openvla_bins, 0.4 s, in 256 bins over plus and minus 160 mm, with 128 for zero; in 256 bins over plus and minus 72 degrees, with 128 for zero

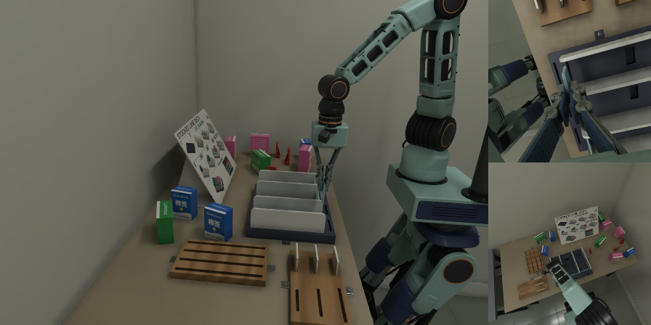R 234 63 1034, -2 94 35, -99 -6 10, 4. Base. Camera 570, 2 -94 -35

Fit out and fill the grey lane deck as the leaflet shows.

127 173 145 128 128 128 0 128 128 128
